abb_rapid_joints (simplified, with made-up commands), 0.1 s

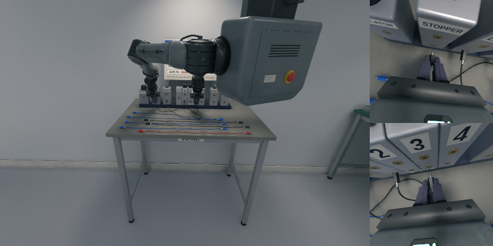R joints 98 -3 -128 77 -62 -13 16, 596 -40 70, 46 -20 -86, -40 -92 0, 13. L joints 92 29 -123 62 -32 8 -71, 725 246 75, 45 -21 -87, -40 -92 1, 13. Torso joints 617. Base. Camera -524 539 504, 82 -36 -44, -39 -92 2
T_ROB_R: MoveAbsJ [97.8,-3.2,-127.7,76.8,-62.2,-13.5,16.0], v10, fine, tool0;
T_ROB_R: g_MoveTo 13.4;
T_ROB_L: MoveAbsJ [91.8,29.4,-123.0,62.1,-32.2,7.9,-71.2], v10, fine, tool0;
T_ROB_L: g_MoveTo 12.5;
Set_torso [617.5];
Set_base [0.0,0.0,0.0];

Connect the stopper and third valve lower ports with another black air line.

T_ROB_R: MoveAbsJ [97.7,-3.1,-127.9,75.9,-61.9,-13.2,15.2], v40, fine, tool0;
T_ROB_R: g_MoveTo 0.0;
T_ROB_L: MoveAbsJ [91.6,28.6,-122.9,60.7,-32.3,8.6,-71.3], v60, fine, tool0;
T_ROB_L: g_MoveTo 0.3;
Set_base [-0.1,0.0,0.0];
